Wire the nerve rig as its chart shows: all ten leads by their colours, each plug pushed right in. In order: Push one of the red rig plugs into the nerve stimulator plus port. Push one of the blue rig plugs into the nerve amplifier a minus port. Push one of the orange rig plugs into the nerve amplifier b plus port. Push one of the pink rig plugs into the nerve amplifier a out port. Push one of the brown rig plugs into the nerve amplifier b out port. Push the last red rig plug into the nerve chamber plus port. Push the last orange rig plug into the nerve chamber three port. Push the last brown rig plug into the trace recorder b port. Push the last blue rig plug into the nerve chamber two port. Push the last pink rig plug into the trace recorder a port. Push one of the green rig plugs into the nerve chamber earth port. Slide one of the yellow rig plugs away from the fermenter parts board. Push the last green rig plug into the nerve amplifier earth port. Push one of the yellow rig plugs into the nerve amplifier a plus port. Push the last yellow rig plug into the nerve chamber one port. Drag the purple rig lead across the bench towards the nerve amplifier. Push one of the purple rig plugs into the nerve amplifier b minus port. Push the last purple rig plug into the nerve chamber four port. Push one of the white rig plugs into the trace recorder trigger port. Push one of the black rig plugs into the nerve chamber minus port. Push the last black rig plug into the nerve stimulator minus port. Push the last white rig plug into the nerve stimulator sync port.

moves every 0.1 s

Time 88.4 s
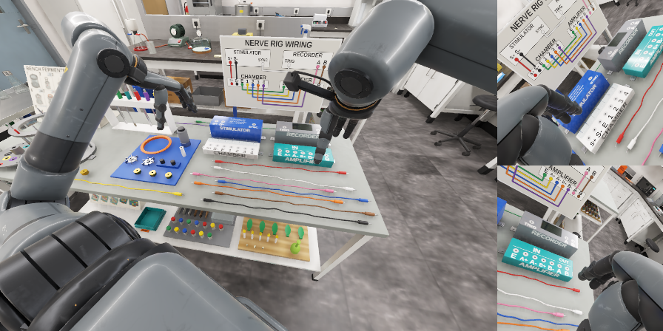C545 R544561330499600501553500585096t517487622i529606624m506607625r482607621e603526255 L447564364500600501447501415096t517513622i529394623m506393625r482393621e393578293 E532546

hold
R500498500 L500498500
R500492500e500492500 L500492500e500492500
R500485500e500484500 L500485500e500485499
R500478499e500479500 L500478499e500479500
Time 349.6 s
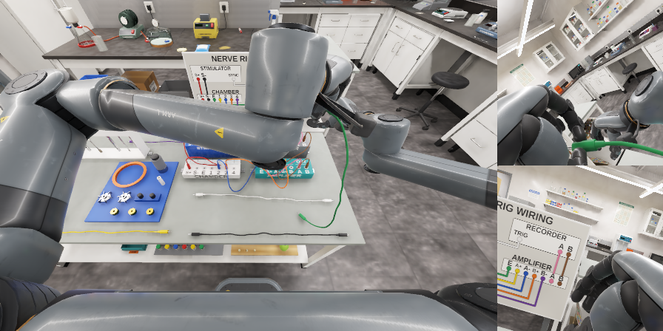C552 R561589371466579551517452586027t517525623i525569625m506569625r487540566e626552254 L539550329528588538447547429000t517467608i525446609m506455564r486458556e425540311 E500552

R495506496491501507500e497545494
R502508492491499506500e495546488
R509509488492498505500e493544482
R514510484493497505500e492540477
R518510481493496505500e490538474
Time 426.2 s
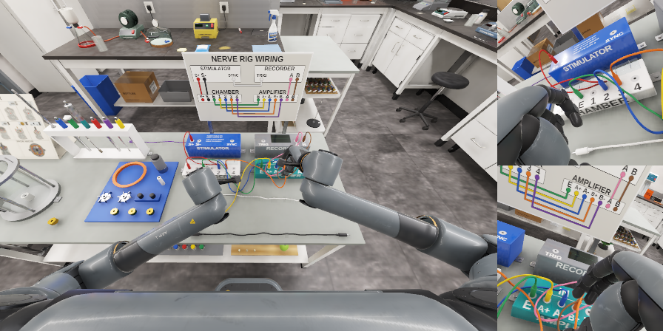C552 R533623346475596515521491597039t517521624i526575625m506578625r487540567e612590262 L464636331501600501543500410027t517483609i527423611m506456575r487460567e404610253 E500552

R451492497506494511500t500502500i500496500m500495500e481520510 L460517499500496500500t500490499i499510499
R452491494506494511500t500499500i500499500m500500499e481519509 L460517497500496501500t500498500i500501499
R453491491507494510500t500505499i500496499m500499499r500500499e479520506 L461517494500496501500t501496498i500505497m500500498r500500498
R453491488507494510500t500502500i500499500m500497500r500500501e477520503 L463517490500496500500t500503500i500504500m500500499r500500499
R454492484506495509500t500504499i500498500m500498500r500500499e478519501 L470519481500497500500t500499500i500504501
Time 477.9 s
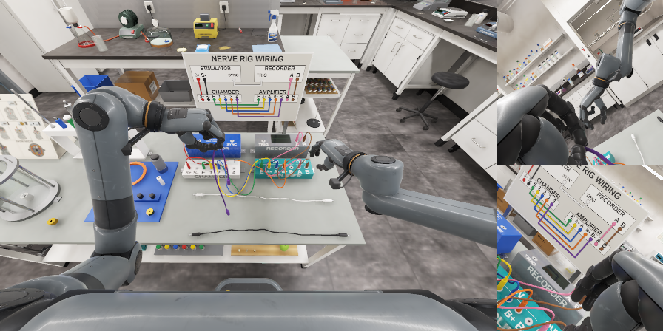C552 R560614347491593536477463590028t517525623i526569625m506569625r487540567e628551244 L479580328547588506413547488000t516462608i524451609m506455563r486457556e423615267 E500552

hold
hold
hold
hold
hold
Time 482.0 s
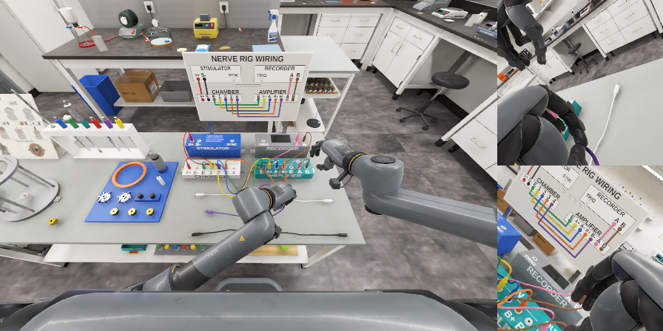C552 R560614347491593536477462590028t517525623i526569625m506569625r487540567e628551244 L530642319518597515426524437000t516462608i524451609m506455563r486457556e436623246 E500552

L521527500498492502500e508498518
L521526500498492502500e510497519
L521526501498492502500e515498516
L521526501498492502500e522500507
L522525501498492502500e528500500
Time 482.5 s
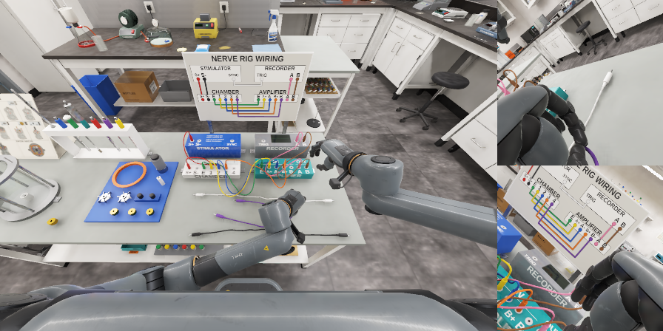C552 R560614347491593536477463590028t517525623i526569625m506569625r487540567e628551244 L543657319511599513437517424000t516462608i524451609m506455563r486457556e443622254 E500552

L521523500498493502500
L513514500499496501500
L504505500
L499500500500499500500
hold
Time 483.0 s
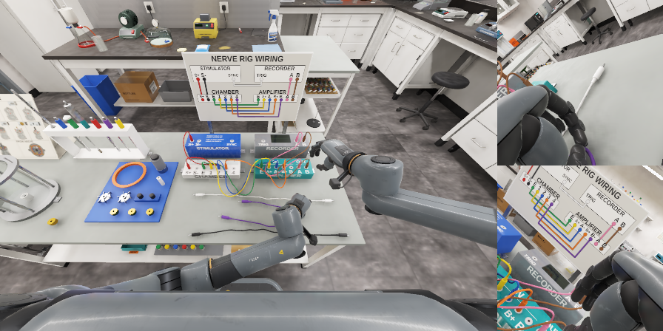C552 R560614347491593536477463590028t517525623i526569625m506569625r487540567e627551244 L548664320508599512442514420000t516462608i524451609m506455563r486457556e451622253 E500552

L500500500500500500500
hold
L500500500
hold
Lt502491495i499508494m500500501
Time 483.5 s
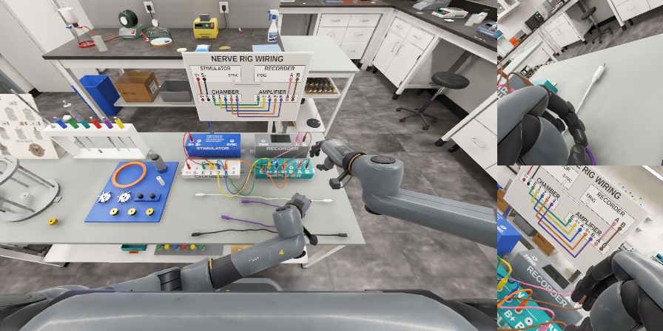C552 R560614347491593536477462590028t517525623i526569625m506569625r487540567e628551244 L548664320508599511443514419000t516462608i524451609m506455563r486457556e451622253 E500552

Lt501501500i500496498m500501504r500501504
Lt501513501i502482500m500501508r500501505
Lt501519501i502477500m500501510r500503507
Li502481501r500502507
Lt500510500r500501505
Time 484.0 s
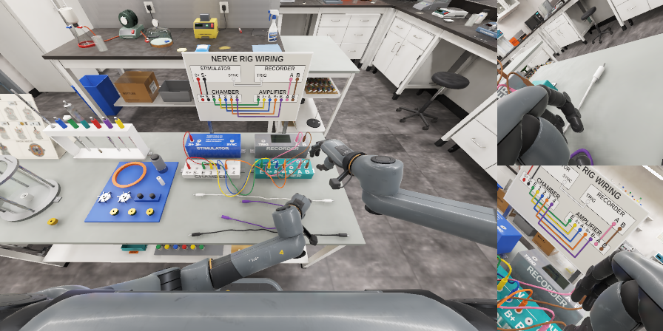C552 R560614347491593536477462590028t517525623i526569625m506569625r487540567e628551244 L548664320508599511443514419018t517478609i526429609m506456574r487460564e451622253 E500552

Lt500504499
Lt500501499
hold
hold
hold
L500499500
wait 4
L500496500
L500489500
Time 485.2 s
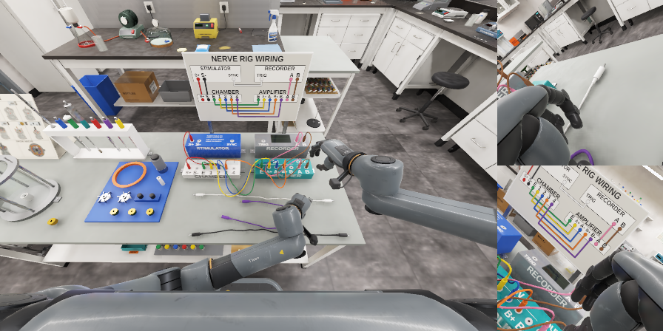C552 R560614347491593536477462590028t517525623i526569625m506569625r487540567e628551244 L548664320508599511443514419023t517481608i526426609m506456575r487460567e451622253 E500552

L499479500
L499468500e499499507
L499465500e496497516
L500472499e496496518
L500483500
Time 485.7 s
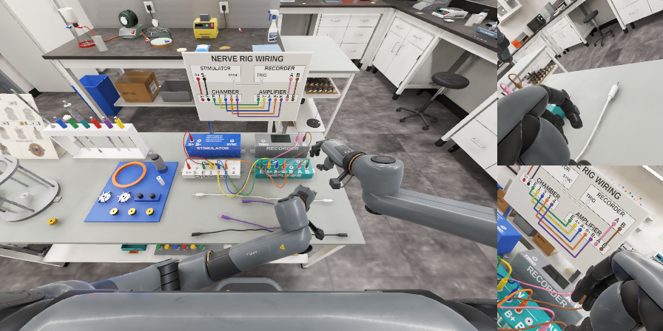C552 R560614347491593536477462590028t517525623i526569625m506569625r487540567e628551244 L548649320508599512443514419023t517481608i526426609m506456575r487460567e449621259 E500552

L500492500
hold
hold
hold
R496500505500500502500 L499490500t500495500i500505500e497497509
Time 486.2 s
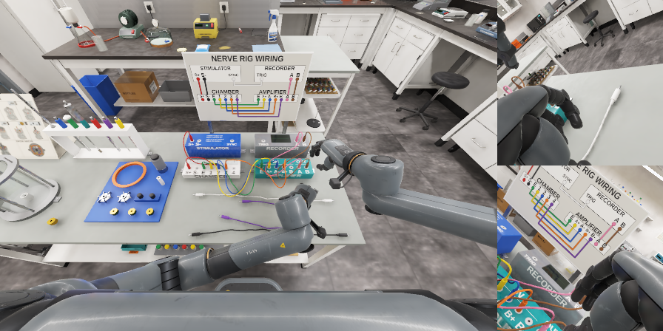C552 R560614347491593536477462590028t517525623i526569625m506569625r487540567e628551244 L548647320508599512443514419023t517481608i526426609m506456575r487460567e450621259 E500552

R492500509499501504500 L495481501499498500500i499510500e494495516
R487499512498501506500 L485484504498492500500i500505500e493498508
R483499512498501508500 L474493506498486501500t500498500i500505500e489500502
R481499507498501509500 L469499507498483501500e485499502
R480499501498501509500 L468503507498483500500t500498500e487501497
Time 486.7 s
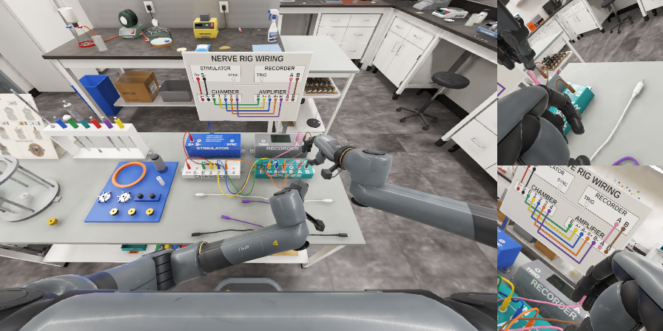C552 R552614351480592534483463591028t517525623i526569625m506569625r487540567e627560249 L539641322506599510458512410013t517476608i526435609m506456575r487460567e444620263 E500552

R480499499498501509500 L469505507497483500500t500497500e488502495
R481499498498501510500 L469506507497483501500t500496500e486499501
R481499498498501510500 L469506508497483501500t500500499i500502499e487498501
R481500499497501510500 L469505508497483501500t500497498i499505498m500500498r500499498e488499500
R480500499497501509500 L468505508498483501500t500501500i500501500m500500501r500499500e491500497
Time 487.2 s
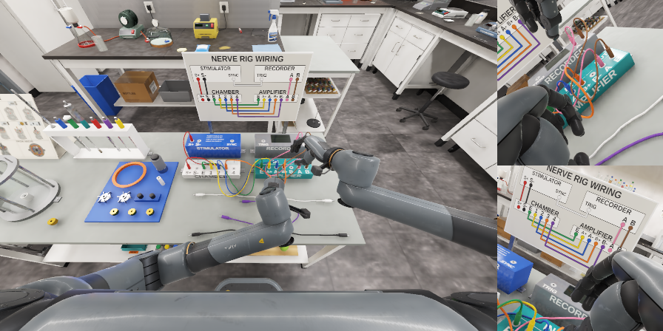C552 R541613351464588530491465593028t517525623i526569625m506569625r487540567e625568251 L522644326503600506488507401009t517472607i525438608m506456574r487460566e437620262 E500552

R481499499498501509500 L468505508498483501500t500497499i500502499m500500499r500500499e493502494
R481499500498501510500 L469505507497483501500t500500501i500497501m500500501r500500501e496502491
R481499502498501510500 L469505507497483501500e497502491
R480499503498501509500 L469506508498483501500r500500501e497502492
R481500504498501509500 L469510508498483501500e497502492
